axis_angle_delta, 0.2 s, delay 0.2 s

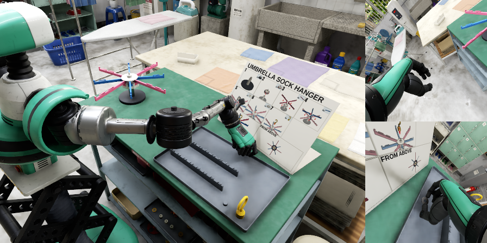R 528 -540 871, 0 1 -100, -7 -100 -1, 9, tips 18 30 107, 18 63 108, 6 45 64, -10 42 58, -22 41 52. L 396 561 1132, 1 0 -100, -100 0 -1, 18, tips 15 -30 125, 24 -63 125, 6 -63 125, -10 -40 66, -21 -39 60. Base. Camera -176 -811 1578, 61 50 -61, 63 -77 0

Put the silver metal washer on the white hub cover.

right position: 0.1 0.1 7.0; gripper: 0.0; thumb: 0.0 0.2 -0.2; index: 0.1 -0.4 -0.2; middle: 0.0 0.0 0.0; ring: 0.0 0.0 0.0; little: 0.1 -0.1 0.1
left position: 0.0 0.0 0.0; gripper: 1.8; thumb: 0.0 0.0 0.0; middle: 0.0 0.0 0.0; ring: 0.0 0.0 0.0; little: 0.0 0.0 0.0
base: 0.0 0.0 0.0
